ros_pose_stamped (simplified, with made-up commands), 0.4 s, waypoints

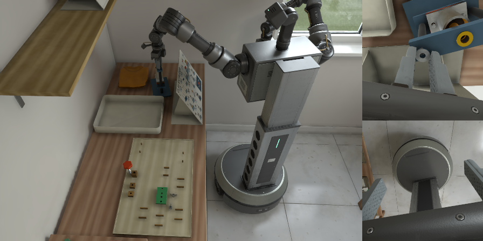R 378 -87 995, 0 0 -100, 0 -100 0, 110. L 369 601 1036, 0 0 -100, 86 -51 0, 20. Base. Camera -1063 730 2063, 67 -12 -73, -20 -98 -2
right_pose: {position: {x: 0.3782, y: -0.0869, z: 0.9947}, orientation: {x: 1.000, y: 0.000, z: 0.000, w: 0.000}}
right_gripper: {position: 0.1100}
left_pose: {position: {x: 0.3686, y: 0.6006, z: 1.0361}, orientation: {x: -0.868, y: -0.496, z: 0.000, w: 0.001}}
left_gripper: {position: 0.0196}
base: {forward: 0.0000, left: 0.0000, turn_left: 0.000}

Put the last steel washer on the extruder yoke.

right_pose: {position: {x: 0.3780, y: -0.0871, z: 0.9947}, orientation: {x: 1.000, y: 0.000, z: 0.000, w: 0.000}}
left_pose: {position: {x: 0.3684, y: 0.6008, z: 1.0275}, orientation: {x: -0.868, y: -0.496, z: -0.001, w: 0.000}}
left_gripper: {position: 0.0177}
base: {forward: 0.0001, left: 0.0000, turn_left: 0.000}
